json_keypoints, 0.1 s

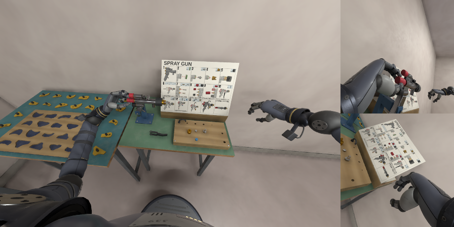R 545 -362 972, 41 1 -91, 72 60 33, 30, tips 15 24 125, 24 69 126, 6 69 125, -10 40 66, -22 39 59. L 529 269 1019, 6 -100 1, -69 -5 -72, 15, tips 16 -32 124, 23 -61 125, 6 -62 126, -9 -40 58, -21 -39 53. Base. Camera 128 9 1394, 67 8 -74, 12 -99 0
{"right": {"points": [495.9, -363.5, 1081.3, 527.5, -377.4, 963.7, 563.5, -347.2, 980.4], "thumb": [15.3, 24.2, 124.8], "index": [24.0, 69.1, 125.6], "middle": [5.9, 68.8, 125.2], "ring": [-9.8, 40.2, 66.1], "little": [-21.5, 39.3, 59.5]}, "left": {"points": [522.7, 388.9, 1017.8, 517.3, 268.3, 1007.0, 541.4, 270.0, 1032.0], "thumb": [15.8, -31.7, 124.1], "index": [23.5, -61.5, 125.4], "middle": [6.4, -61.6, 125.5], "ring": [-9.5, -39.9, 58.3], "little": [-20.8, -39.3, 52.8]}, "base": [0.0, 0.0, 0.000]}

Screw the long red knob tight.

{"right": {"points": [496.2, -363.0, 1081.3, 527.7, -376.9, 963.7, 563.8, -346.6, 980.4], "thumb": [15.4, 23.9, 124.8], "index": [23.3, 69.7, 125.6], "middle": [5.9, 69.0, 125.3], "ring": [-9.8, 40.2, 66.2], "little": [-21.3, 39.3, 59.6]}, "left": {"points": [523.6, 390.0, 1016.5, 527.8, 269.9, 1008.7, 532.9, 270.5, 1028.1], "thumb": [14.8, -41.7, 121.1], "index": [22.5, -56.5, 123.4], "middle": [6.4, -56.6, 123.5], "ring": [-9.5, -39.9, 57.3], "little": [-20.8, -40.3, 52.2]}, "base": [0.1, 0.0, 0.000]}
